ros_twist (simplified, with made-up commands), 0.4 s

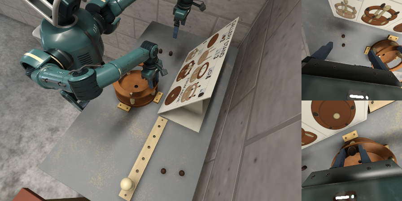R 448 32 129, 16 -3 -99, -16 -99 1, 40. L 449 329 251, -1 0 -100, 0 -100 0, 110. Base. Camera 637 -426 820, -20 45 -87, 90 44 2

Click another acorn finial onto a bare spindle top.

right_twist: {linear: {x: 0.018, y: -0.026, z: 0.081}, angular: {x: 0.00, y: 0.00, z: -0.02}}
right_gripper: {position: 0.040}
left_twist: {linear: {x: 0.000, y: 0.000, z: 0.000}, angular: {x: 0.00, y: 0.00, z: 0.00}}
left_gripper: {position: 0.110}
cmd_vel: {linear: {x: 0.000, y: 0.000}, angular: {z: 0.000}}
